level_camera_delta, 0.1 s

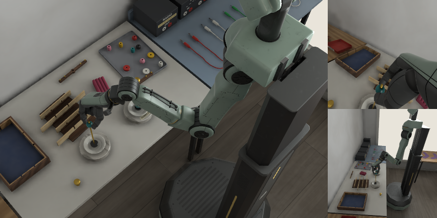R -253 1510 850, -19 93 -31, -84 1 54, 10, tips 19 35 148, 21 75 150, 8 54 76, -13 52 67. Base. Camera 1726, 2 85 52, 100 -2 0

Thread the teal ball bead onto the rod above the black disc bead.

R501528500489501508490t501510498i502491497m500500501r500499500 B500500500
